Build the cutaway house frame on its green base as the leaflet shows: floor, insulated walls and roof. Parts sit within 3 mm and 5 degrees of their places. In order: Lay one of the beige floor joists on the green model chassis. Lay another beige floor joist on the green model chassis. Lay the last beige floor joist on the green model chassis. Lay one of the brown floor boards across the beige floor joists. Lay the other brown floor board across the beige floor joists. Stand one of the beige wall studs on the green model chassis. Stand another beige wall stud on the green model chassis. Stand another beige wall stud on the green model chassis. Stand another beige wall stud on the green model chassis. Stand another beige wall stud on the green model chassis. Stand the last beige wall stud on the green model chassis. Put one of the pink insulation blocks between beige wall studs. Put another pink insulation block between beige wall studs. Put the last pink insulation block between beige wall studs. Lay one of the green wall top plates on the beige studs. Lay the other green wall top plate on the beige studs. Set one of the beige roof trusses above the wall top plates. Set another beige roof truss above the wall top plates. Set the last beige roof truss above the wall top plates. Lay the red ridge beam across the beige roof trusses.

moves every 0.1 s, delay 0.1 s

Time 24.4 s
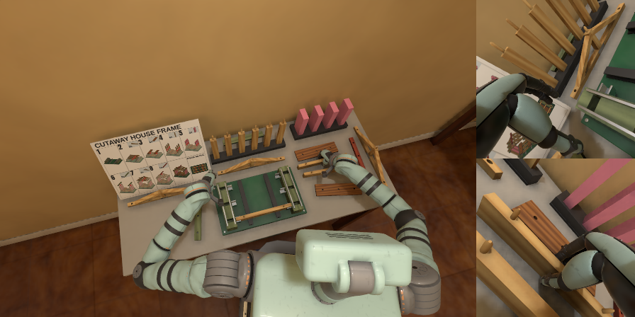C565 R594790378500600500473500596008t512531606i517552606m502551606e646737297 L472762339500600500486500401067t512500605i518421605m503421605e429734255

R501485499
R500469499
R498457498e510483508
R493450495e509480510
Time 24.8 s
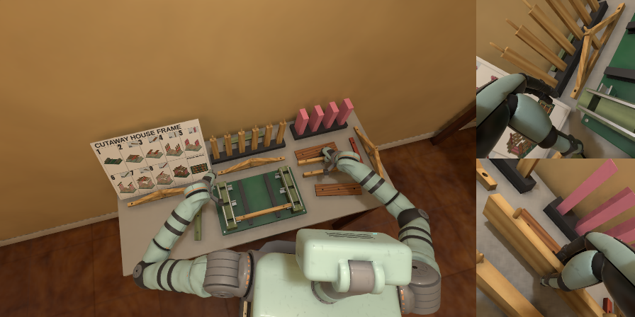C565 R594779378500600500473500596008t513531606i517552606m502551606e649732299 L472762339500600500486500401067t512500605i518421605m503421605e429734255

R482453488
R471460482
R462473477
R456486474
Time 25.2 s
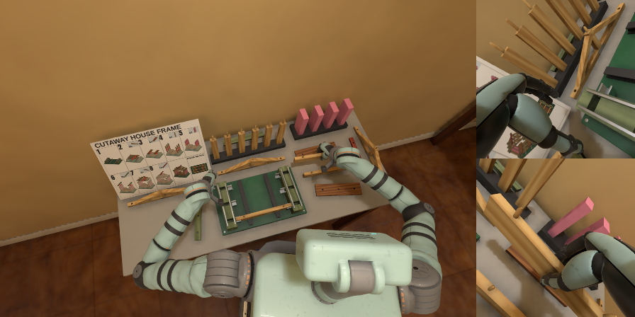C565 R582762370500600501473499596008t513531606i517552606m502551606e648728303 L472762339500600500486500401067t512500605i518421605m503421605e429734255

R454494473
R454498472
R454500472
R454500472
